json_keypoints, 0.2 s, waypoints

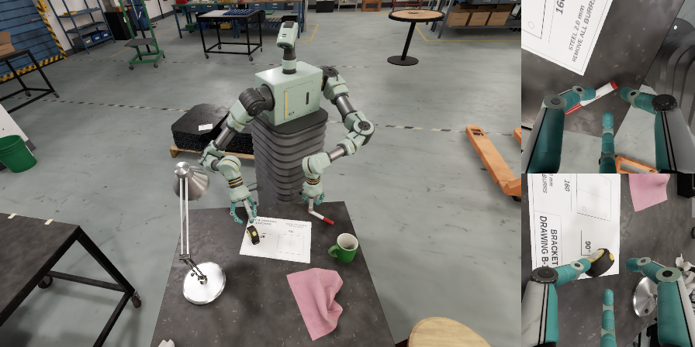R 362 -442 961, 60 -3 -80, 35 -89 30, 59, tips 0 -37 146, 32 19 146, -33 19 147. L 411 -138 912, 3 2 -100, -96 -29 -4, 42, tips 0 29 146, 25 -15 147, -25 -15 147. Camera 1009 -691 1819, -67 34 -66, 50 87 -6
{"right": {"points": [289.4, -438.3, 1056.9, 348.2, -407.1, 949.5, 375.8, -477.2, 973.3], "thumb": [0.0, -37.3, 146.2], "index": [32.5, 18.8, 146.1], "middle": [-32.7, 18.8, 146.9]}, "left": {"points": [407.2, -140.8, 1031.8, 381.3, -147.2, 910.7, 440.9, -129.3, 913.0], "thumb": [0.0, 29.1, 146.5], "index": [25.2, -14.7, 146.5], "middle": [-25.0, -14.8, 146.9]}}

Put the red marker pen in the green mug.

{"right": {"thumb": [0.0, -37.3, 146.1], "index": [32.6, 18.8, 146.1], "middle": [-32.6, 18.7, 146.9]}, "left": {"points": [401.2, -141.6, 1013.4, 372.3, -152.0, 893.3, 431.1, -130.9, 893.5], "thumb": [0.0, 29.6, 146.5], "index": [25.1, -14.7, 146.6], "middle": [-25.0, -15.7, 146.3]}}
